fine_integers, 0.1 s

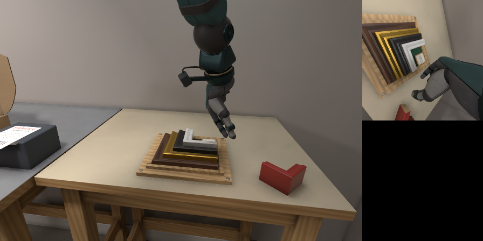R 571 -277 85, -21 -48 -85, 85 35 -40, 25, tips 15 19 124, 15 74 125, 6 44 74. Camera 98 -302 296, 89 28 -36, 31 -95 2
57062,-27696,8526,15502,25138,-8184,2483,1535,1896,12429,1513,7384,12505,649,4375,7405

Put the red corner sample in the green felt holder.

55932,-33553,8902,13388,27098,-9601,2472,1525,1857,12429,1511,7387,12503,659,4388,7386
